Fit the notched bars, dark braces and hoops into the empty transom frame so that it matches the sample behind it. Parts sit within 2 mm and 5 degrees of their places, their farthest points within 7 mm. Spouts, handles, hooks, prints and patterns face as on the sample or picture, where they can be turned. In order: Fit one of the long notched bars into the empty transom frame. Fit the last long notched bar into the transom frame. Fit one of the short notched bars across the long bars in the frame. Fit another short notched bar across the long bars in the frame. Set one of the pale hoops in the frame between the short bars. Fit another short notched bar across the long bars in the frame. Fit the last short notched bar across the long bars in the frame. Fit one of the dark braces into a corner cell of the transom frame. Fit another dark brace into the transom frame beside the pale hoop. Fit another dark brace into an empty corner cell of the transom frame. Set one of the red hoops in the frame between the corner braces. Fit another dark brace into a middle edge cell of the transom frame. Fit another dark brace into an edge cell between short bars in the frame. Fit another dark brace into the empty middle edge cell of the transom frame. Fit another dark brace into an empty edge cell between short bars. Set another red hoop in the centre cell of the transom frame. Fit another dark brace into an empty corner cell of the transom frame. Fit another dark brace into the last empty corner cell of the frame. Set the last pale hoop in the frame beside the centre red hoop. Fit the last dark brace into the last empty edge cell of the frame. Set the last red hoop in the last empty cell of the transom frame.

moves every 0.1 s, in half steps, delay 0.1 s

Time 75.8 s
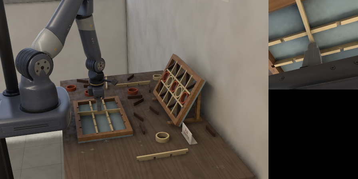C523 R456673602501600501523500403000e449531595

R502510491
R504510493
R505510496
R506510498
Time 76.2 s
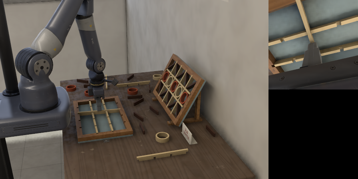C523 R456673602500600501523501403000e450531595

R504512499
R499514498
R499520498
R499526496
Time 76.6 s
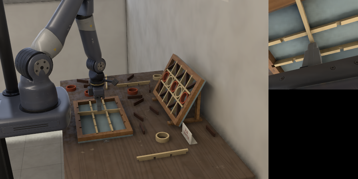C523 R456673602500600501523501403000e450531595

hold
hold
R499522496
R499520496
R499524498
